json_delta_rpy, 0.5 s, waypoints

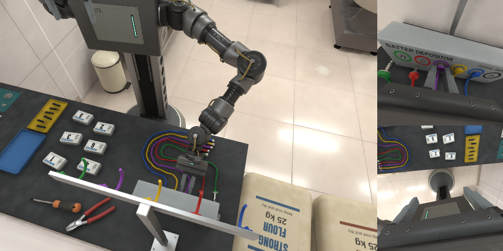R 317 -43 465, 0 0 -100, 0 -100 0, 110. L 699 378 57, 81 -11 -57, -14 -99 0, 18. Base. Camera 953 411 879, -55 -6 -83, -14 99 2

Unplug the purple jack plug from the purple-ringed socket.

{"right": {"position": {"x": -3.4, "y": 0.1, "z": 0.9}, "rotation": {"roll": 0.0, "pitch": -0.2, "yaw": 0.0}}, "left": {"position": {"x": -36.9, "y": 19.0, "z": -13.6}, "rotation": {"roll": 0.1, "pitch": 0.4, "yaw": -0.2}, "grip": 0.09}, "base": {"forward": -0.2, "left": 0.0, "turn_left": 0.1}}
